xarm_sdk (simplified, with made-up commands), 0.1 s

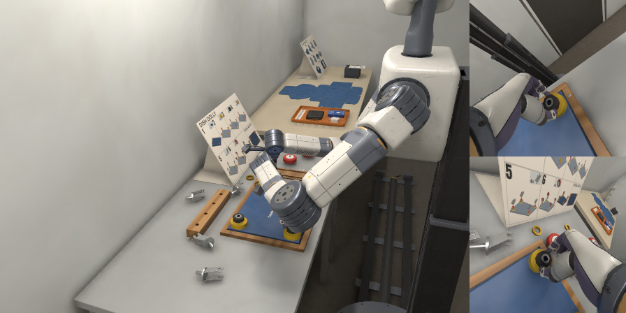R 534 -133 57, -1 1 -100, 50 -87 -1, 20, tips 14 23 124, 14 71 125, 7 45 62, -10 42 56, -22 42 51. L 344 156 56, 0 0 -100, 100 0 0, 19, tips 16 -23 124, 16 -70 125, 6 -45 63, -10 -42 56, -22 -42 51. Base. Camera 88 1218 847, 35 -83 -44, -93 -37 -4
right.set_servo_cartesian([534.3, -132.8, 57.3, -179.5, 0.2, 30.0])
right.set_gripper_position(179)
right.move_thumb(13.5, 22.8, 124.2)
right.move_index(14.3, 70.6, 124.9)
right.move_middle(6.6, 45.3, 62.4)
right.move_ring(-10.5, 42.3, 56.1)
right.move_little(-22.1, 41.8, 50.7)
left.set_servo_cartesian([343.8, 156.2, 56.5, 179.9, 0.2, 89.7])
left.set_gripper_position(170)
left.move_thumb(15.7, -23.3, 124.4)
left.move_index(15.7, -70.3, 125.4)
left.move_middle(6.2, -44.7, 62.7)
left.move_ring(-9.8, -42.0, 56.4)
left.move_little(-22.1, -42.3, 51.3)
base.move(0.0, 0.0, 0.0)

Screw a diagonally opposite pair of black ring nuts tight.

right.set_servo_cartesian([535.5, -131.0, 58.3, -179.6, 0.7, 10.0])
right.set_gripper_position(46)
right.move_thumb(18.7, 40.4, 120.1)
right.move_index(16.7, 55.2, 121.2)
right.move_middle(6.7, 44.5, 62.9)
right.move_ring(-10.7, 42.6, 55.9)
right.move_little(-21.7, 41.9, 50.5)
left.set_servo_cartesian([344.2, 155.5, 57.5, 180.2, -0.2, 68.7])
left.set_gripper_position(37)
left.move_thumb(16.8, -40.4, 120.2)
left.move_index(17.6, -54.3, 121.2)
left.move_middle(6.3, -44.8, 62.7)
left.move_ring(-9.9, -42.2, 56.2)
left.move_little(-21.8, -42.3, 51.1)
